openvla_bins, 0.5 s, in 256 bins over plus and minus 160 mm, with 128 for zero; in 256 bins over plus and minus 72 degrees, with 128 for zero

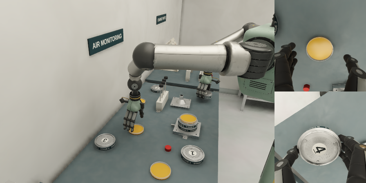R 494 12 1407, 0 90 43, -70 31 -64, 102, tips 0 -62 145, 23 52 147, 0 57 147, -23 53 147. L -10 170 1087, 1 90 43, 52 -37 77, 124, tips 0 72 144, 23 -70 147, 0 -70 146, -23 -70 147. Base. Camera 681, -1 -90 -43

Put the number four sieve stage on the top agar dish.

84 141 48 128 128 128 176 128 128 128 128 128 128 128 128 128 128 128 128 128 128 128 128 128 128 251 128 128 128 128 128 128 128 128 128 128 128 128 128 128 128
